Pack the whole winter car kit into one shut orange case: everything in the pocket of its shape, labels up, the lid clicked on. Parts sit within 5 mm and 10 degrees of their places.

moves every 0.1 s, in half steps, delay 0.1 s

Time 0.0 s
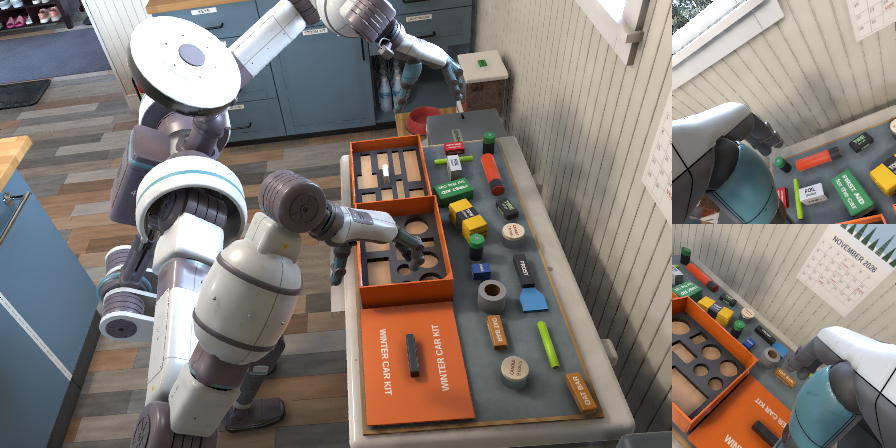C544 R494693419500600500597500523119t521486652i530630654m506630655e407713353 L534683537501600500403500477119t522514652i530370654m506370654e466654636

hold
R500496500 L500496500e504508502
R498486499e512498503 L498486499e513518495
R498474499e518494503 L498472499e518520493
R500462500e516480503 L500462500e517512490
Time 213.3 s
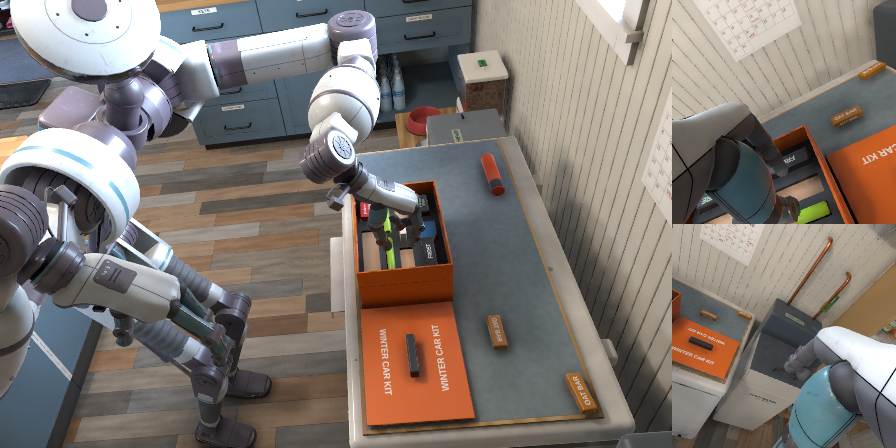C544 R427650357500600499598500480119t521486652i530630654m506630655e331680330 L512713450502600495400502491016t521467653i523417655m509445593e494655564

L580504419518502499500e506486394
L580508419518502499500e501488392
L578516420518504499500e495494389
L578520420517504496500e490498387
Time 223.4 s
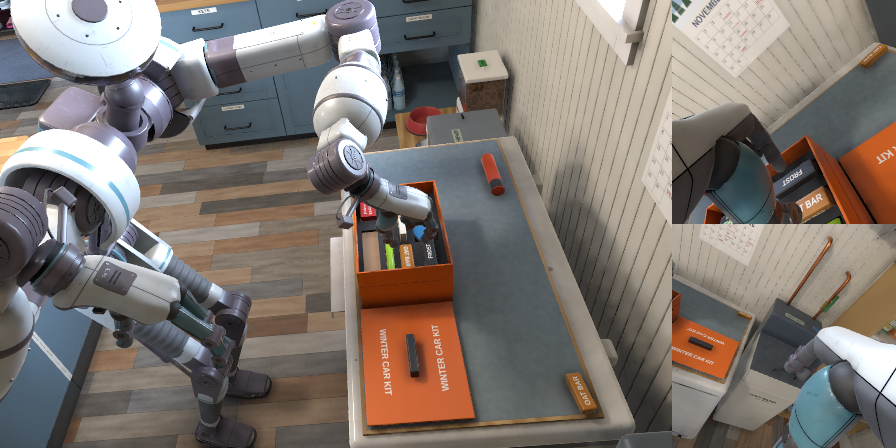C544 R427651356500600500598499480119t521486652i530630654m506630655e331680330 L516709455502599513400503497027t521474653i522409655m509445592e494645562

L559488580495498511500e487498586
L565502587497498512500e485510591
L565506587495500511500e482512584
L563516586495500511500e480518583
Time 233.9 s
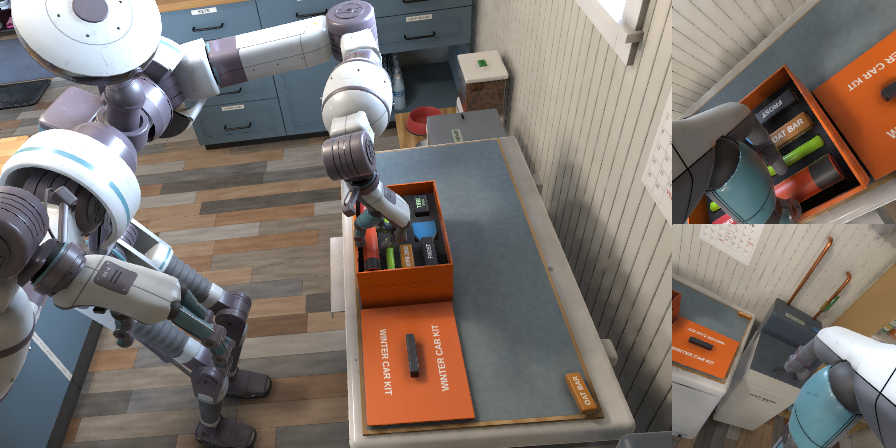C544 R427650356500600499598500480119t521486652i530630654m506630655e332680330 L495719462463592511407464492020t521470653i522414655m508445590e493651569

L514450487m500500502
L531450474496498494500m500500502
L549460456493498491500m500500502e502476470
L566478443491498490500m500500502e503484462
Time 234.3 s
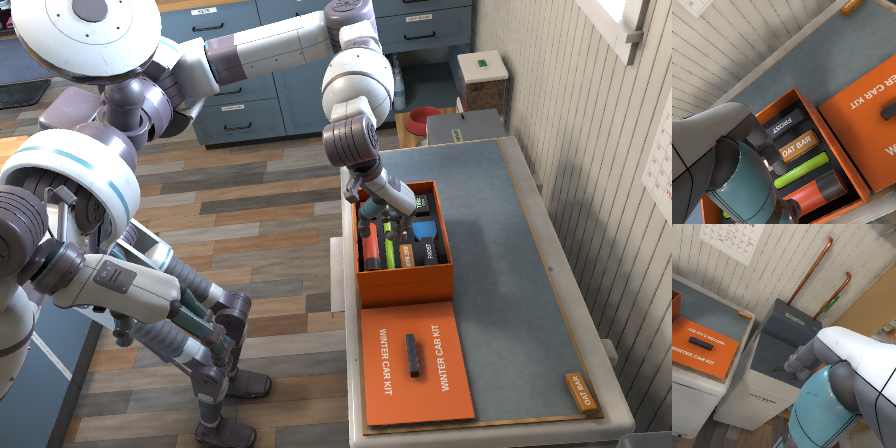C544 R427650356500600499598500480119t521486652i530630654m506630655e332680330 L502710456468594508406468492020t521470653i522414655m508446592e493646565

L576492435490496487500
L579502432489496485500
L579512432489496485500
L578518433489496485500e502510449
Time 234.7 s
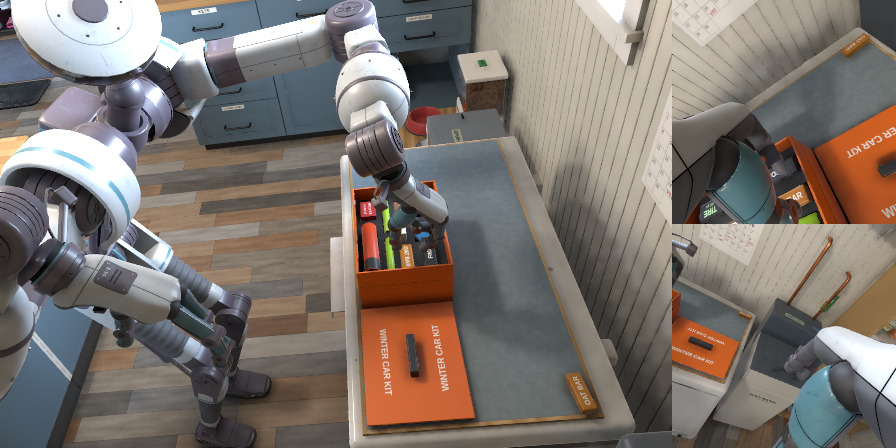C544 R427650356500600499598500480119t521486652i530630654m506630655e332680330 L519709442476597501403476491020t521470653i522414655m508446593e494647554

L577522433487498484500
L577522431487498484500
L577528433487496484500
L578528433487496484500e498520445
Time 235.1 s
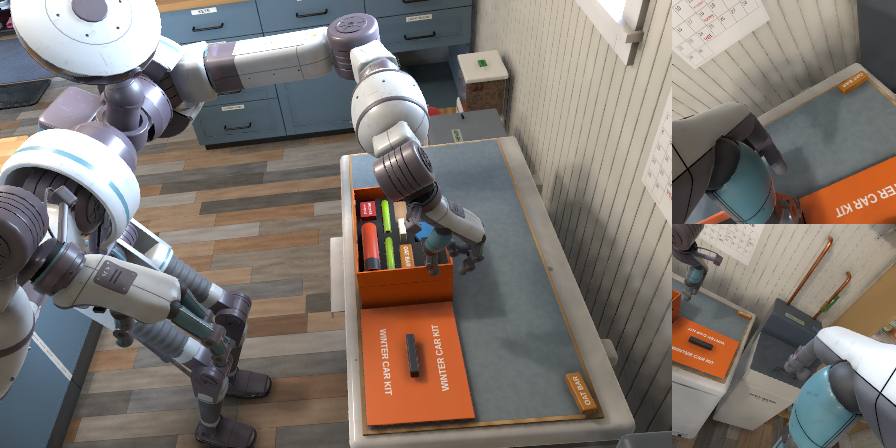C544 R427650356500600499598500480119t521486652i530630654m506630655e331680330 L535714427486599493402485491020t521470653i522414655m508446593e495651543

L578530433489496485500
L578526433490496483500
L575528432488496482500
L577530433487496484500e487528434
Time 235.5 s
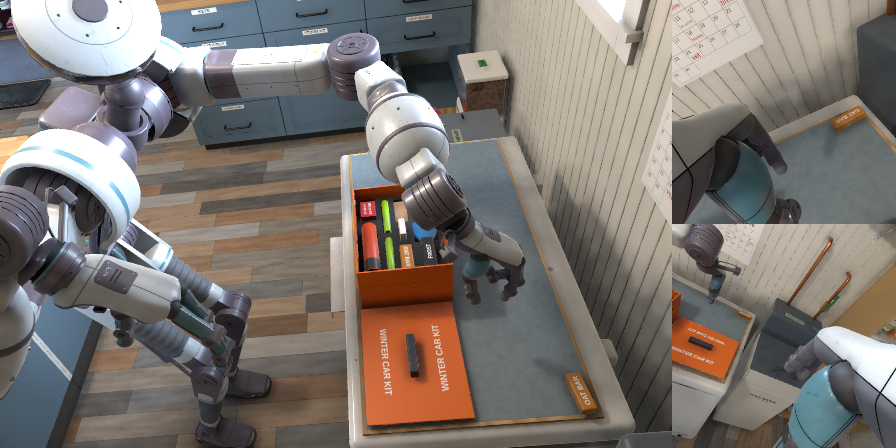C544 R427650356500600499598500480119t521486652i530630654m506630655e332680330 L553719413496599486401495489020t521470653i522414655m508446593e493656529

L577530433487496484500e483526428
L577528433488496482500e478534423
L576530435490498483500e474554419
L572528437489498485500e468554417
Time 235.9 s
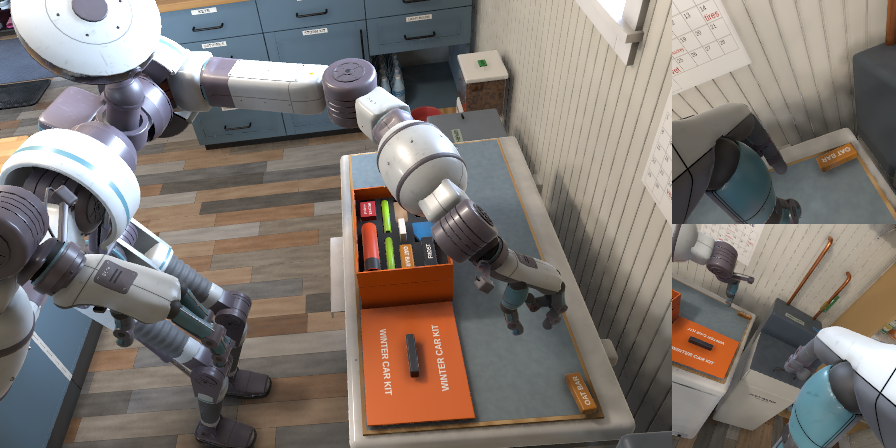C544 R427650356500600499598500480119t521486652i530630654m506630655e332680330 L569724399506598479401504487020t521470653i522414655m508446593e489664511

L564528442489496485500e463540414
L554520451491496485500
L543518462494498489500
L528514475495498491500
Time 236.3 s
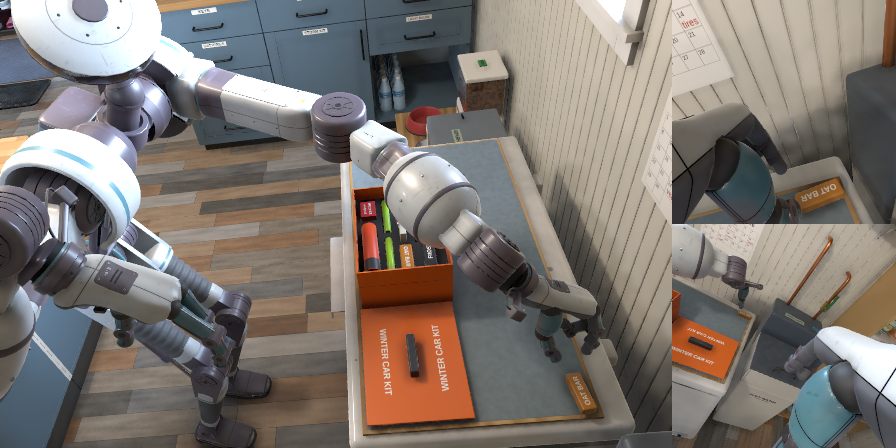C544 R427650356500600499598500480119t521486652i530630654m506630655e331680330 L582729389514596474402510485020t521470653i522414655m508446593e480670493

hold
L505502498
hold
hold
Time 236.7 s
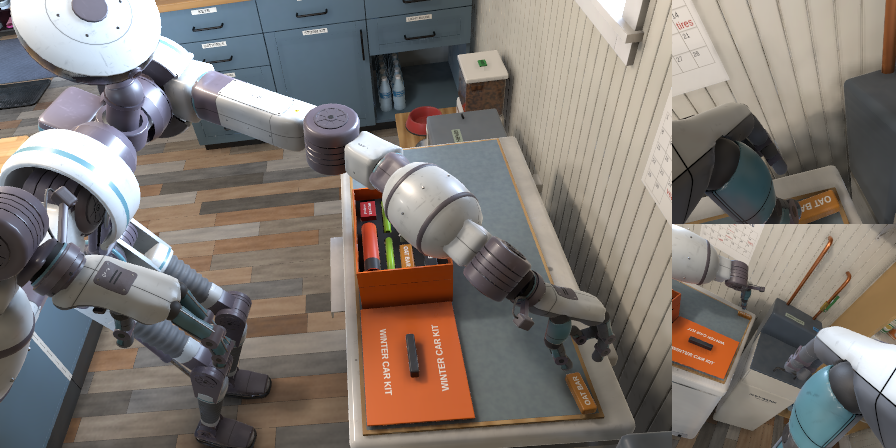C544 R427650356500600499598500480119t521486652i530630654m506630655e331680330 L584729387516595473402513484020t521470653i522414655m508446593e478671490

L496526498t500503500i499497500
L496550500500498500500
L497566501i500498500
L502560501
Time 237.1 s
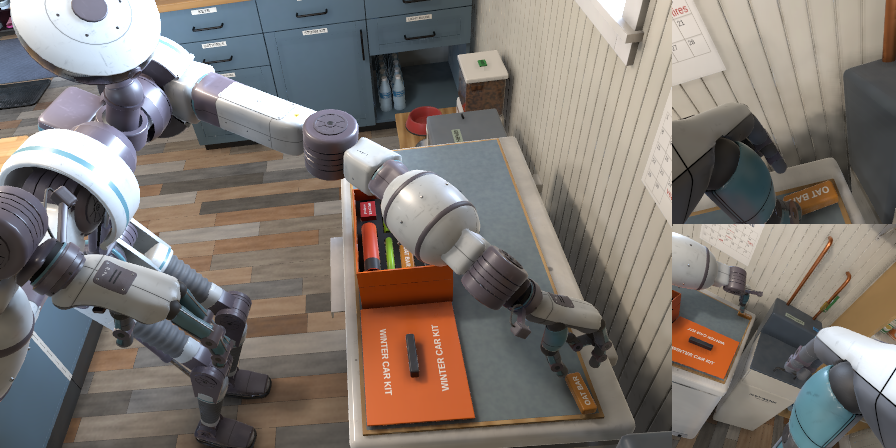C544 R427650356500600499598500480119t521486652i530630654m506630655e331680330 L583737387517595473402513484024t521473653i522411655m508446593e477676488

L500552500
L500536500
L500518500
L500506500
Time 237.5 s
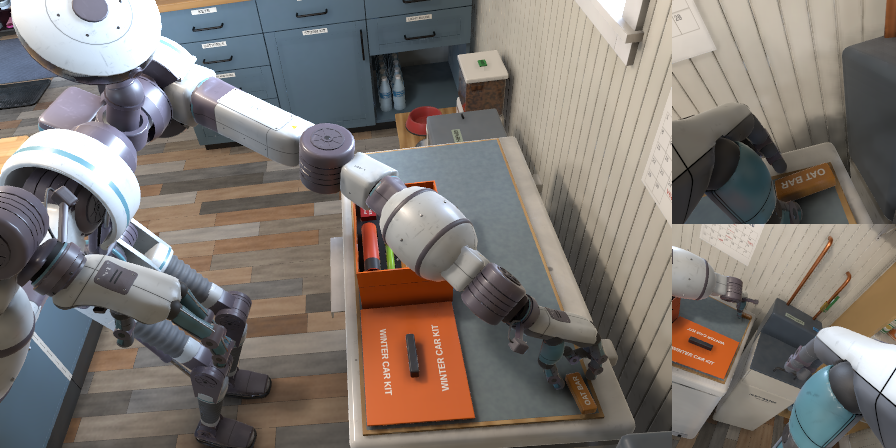C544 R427650356500600499598500480119t521486652i530630654m506630655e331680330 L583745387516595473402512484024t521473653i522412655m508446593e474680485

hold
hold
Lt500498500i500502500
Lt500495500i500505500
hold
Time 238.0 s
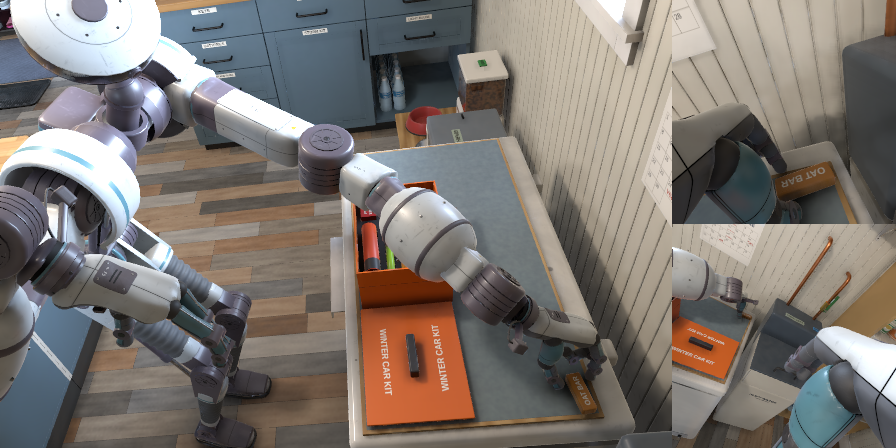C544 R427650356500600499598500480119t521486652i530630654m506630655e331680330 L583745387516595473402512484022t521472653i523413655m508446593e474680485

Li500505500
Lt500496500i500505500
L502502501t500496500i500505500
Lt500496500i500505500
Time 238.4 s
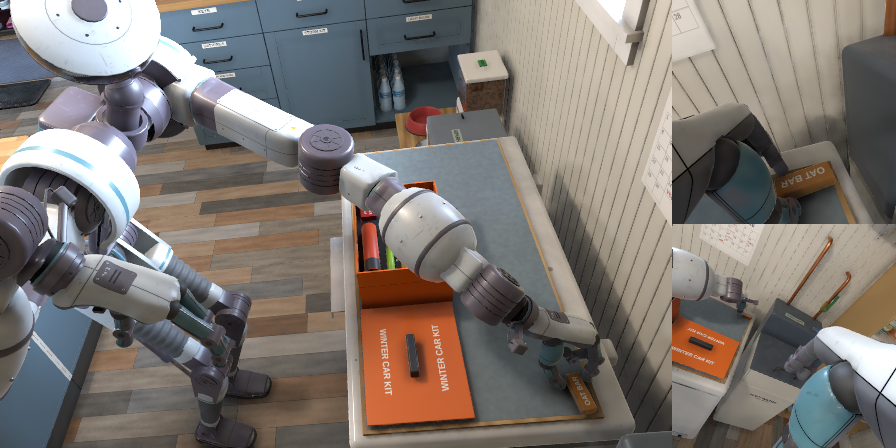C544 R427650356500600499598500480119t521486652i530630654m506630655e331680330 L583746387516595473402512484015t521467653i523419655m508446593e474680485

Lt500495500i501505500
Lt500495500i500503500
Lt500497499i500503499m500500499
Lt500493498i501506498m500500497
Lt501491497i502509497m500501496
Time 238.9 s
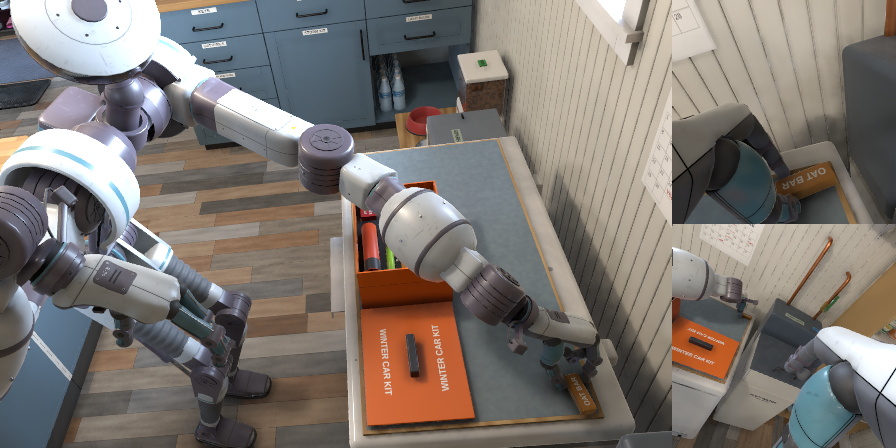C544 R427650356500600499598499480119t521486652i530630654m506630655e331680330 L583746387517595473402512484012t522466654i523422655m508446593e474680485

L502500501m500500496
L502488501t500490498i501509498m500500496
L499470502t500493499i500506499m500500496
L495450507t501496499i500503499m500500496e529468534
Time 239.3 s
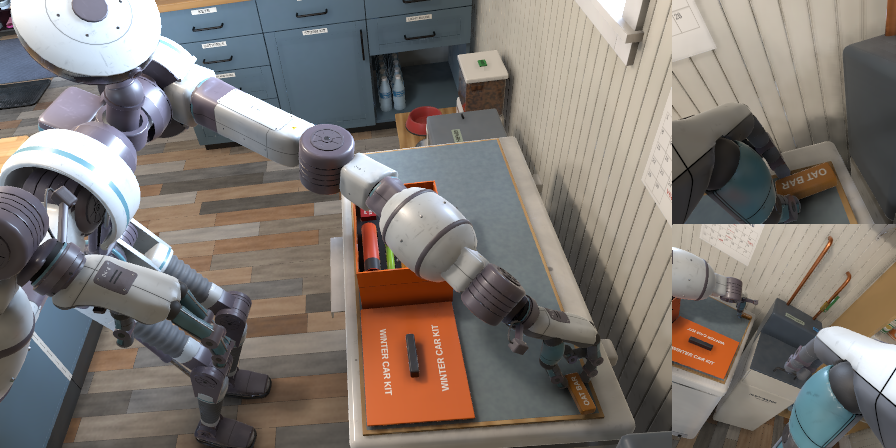C544 R427651356500600499598500480119t521486652i530630654m506630655e332680330 L583744387517595473402513484011t521465653i524423655m508445587e475679487

L489440515503500499500m500500496e537460551
L480434531t501495499i500504499e549458578
L469434548502502501500t501494499i501506499e556458602
L464434565503502499500t501493499i501507499m500499498
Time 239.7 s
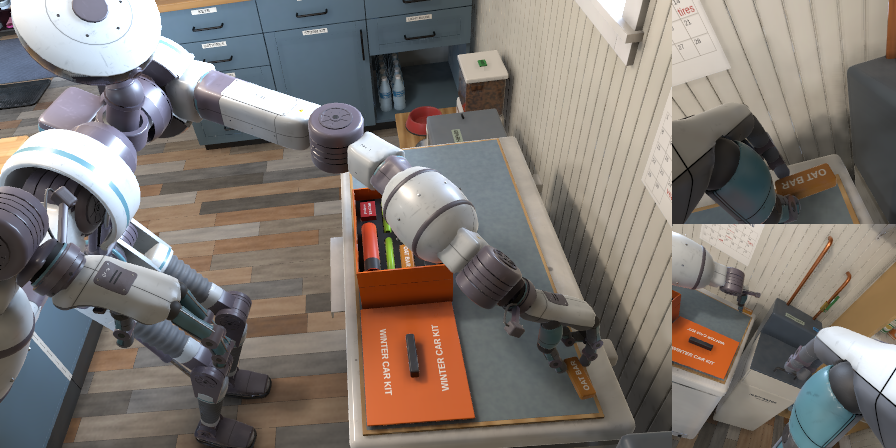C544 R427651356500600500598499480119t521486652i530630654m506630655e332680330 L580732392518595475402514483012t521466653i523422655m509445583e485670503

L454442576504504500500t501492498i501508498m500499497
L448454582506504501500t501491498i501508498
L447458584506504501500t501490498i501509497m500500498e528464612
L447464584504502500500m500500498e521464604
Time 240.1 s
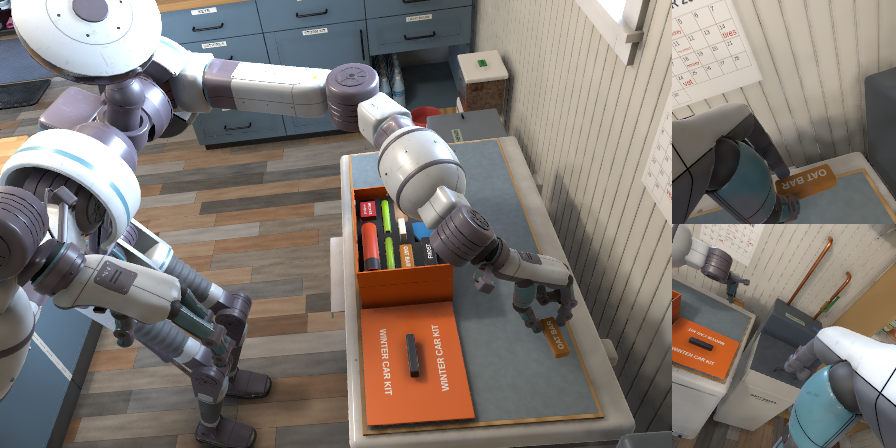C544 R427650356500600500598499480119t521486652i530630654m506630655e332680330 L570721408519595477402516486012t522465653i523423655m509444580e493663528

L446468586504502500500e514468604
L445474588506504501500e509474602
L444478589506504501500e505478596
L444478589506502501500e500478591
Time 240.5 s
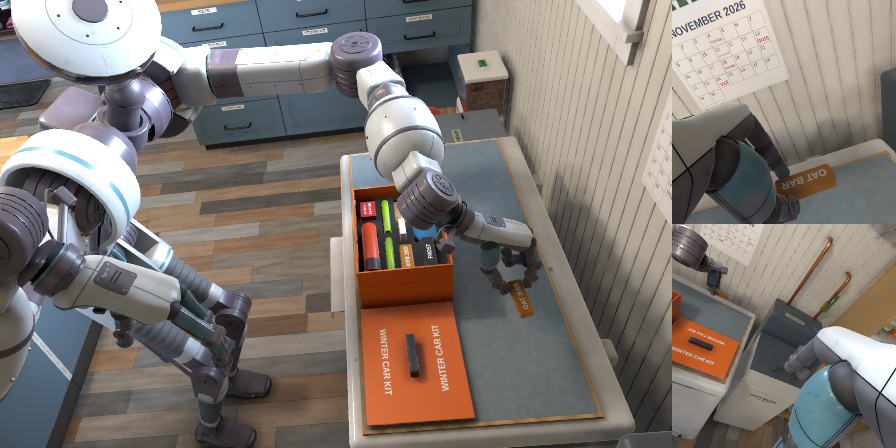C544 R427651356500600500598499480119t521486652i530630654m506630655e332680330 L558715426521596480402519488011t521465653i523423655m509445579e495657550

L443482589506502501500e496478592
L443482589507504499500e492480590
L444484589507504499500e488482589
L444486589507502499500e485482585
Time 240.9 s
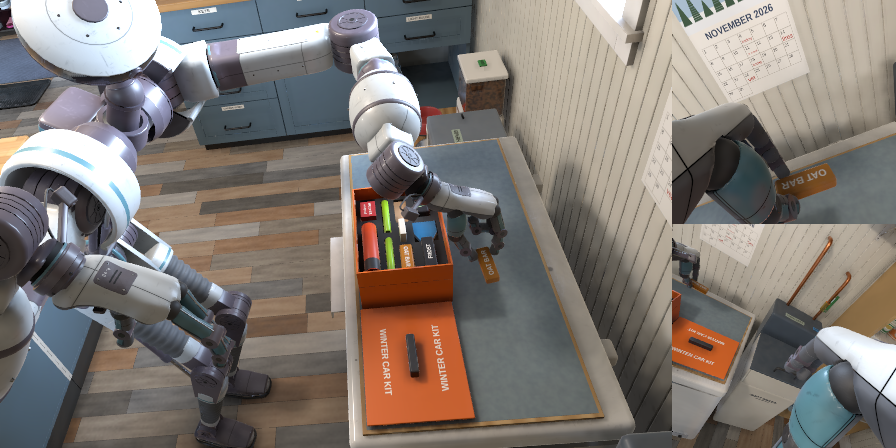C544 R427650356500600500598499480119t521486652i530630654m506630655e331680330 L546711445522596483403521491011t521465653i523423655m509445579e493653569

L444484589506502501500e482480584
L444486591506504501500e477482590
L444486591507504499500e474486587
L442488590507502499500e471486583
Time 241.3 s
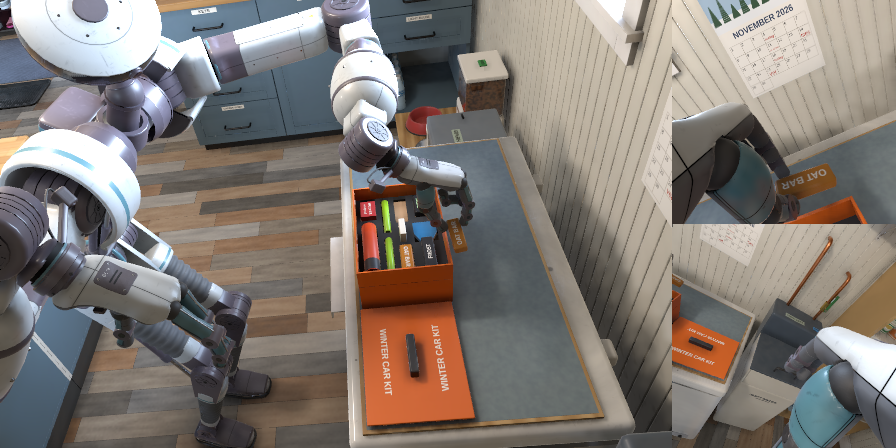C544 R427651356500600500598499480119t521486652i530630654m506630655e332680330 L534708464523596486403523494011t521465653i523423655m509445579e488650588

L443490589505502498500e467490582
L444494589505502498500e463494586
L444502591507504499500e459498587
L446510586e457502580
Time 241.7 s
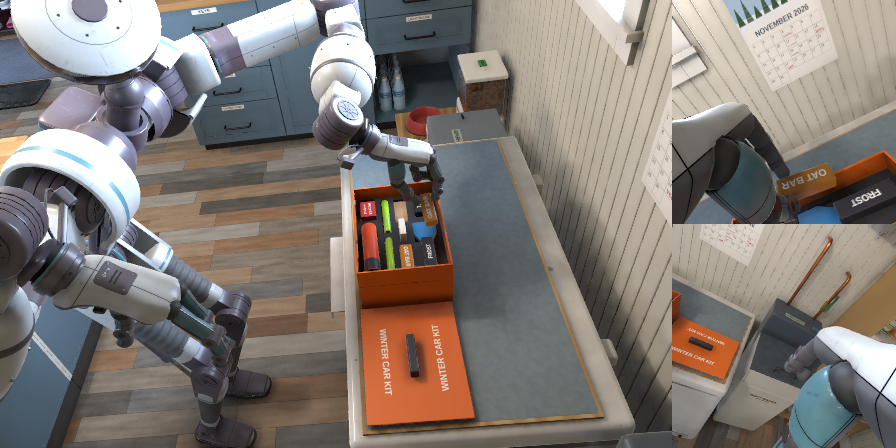C544 R427651356500600500598500480119t521486652i530630654m506630655e332680330 L522706483526596489403525496011t521465653i523423655m509445579e481648606

L451520579504502500500e458506573
L461534561504502500500
L473542543
L485546524504500500500
